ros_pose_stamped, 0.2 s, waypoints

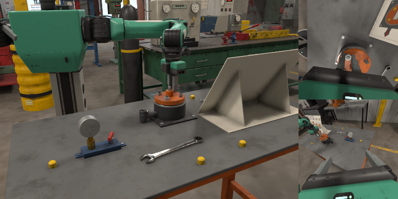R 445 -81 336, 47 71 -53, 82 -58 -4, 110. L 411 559 107, 1 0 -100, 89 45 1, 18. Base. Camera 1394 374 426, -94 8 -35, 9 100 -2
right_pose: {position: {x: 0.4451, y: -0.0812, z: 0.3361}, orientation: {x: -0.782, y: -0.393, z: -0.421, w: 0.239}}
right_gripper: {position: 0.1100}
left_pose: {position: {x: 0.4106, y: 0.5593, z: 0.1068}, orientation: {x: 0.524, y: 0.852, z: 0.003, w: 0.003}}
left_gripper: {position: 0.0185}
base: {forward: 0.0000, left: 0.0000, turn_left: 0.000}

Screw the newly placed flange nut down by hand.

right_pose: {position: {x: 0.4445, y: -0.0814, z: 0.3363}, orientation: {x: -0.782, y: -0.393, z: -0.421, w: 0.239}}
left_pose: {position: {x: 0.4098, y: 0.5594, z: 0.1074}, orientation: {x: 0.516, y: 0.856, z: 0.003, w: 0.003}}
left_gripper: {position: 0.0131}
base: {forward: -0.0001, left: -0.0002, turn_left: 0.000}
